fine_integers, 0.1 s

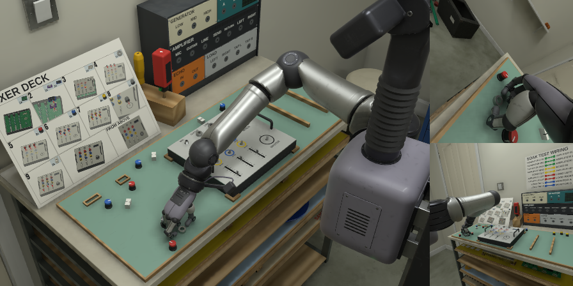R 435 98 11, 0 0 -100, 18 98 0, 17, tips 14 19 90, 14 60 92, 6 36 62, -8 34 55. Base. Camera -80 752 970, 42 -65 -64, -84 -54 0
43483,9826,1104,-2764,-31269,-21,1705,1374,1869,9031,1379,6018,9180,554,3648,6199,-838,3410,5528,0,0,0

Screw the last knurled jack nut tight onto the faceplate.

43475,9840,1094,-2760,-31274,-20,1291,1474,2269,9031,1479,5618,9180,555,3665,6181,-836,3410,5538,0,1,0
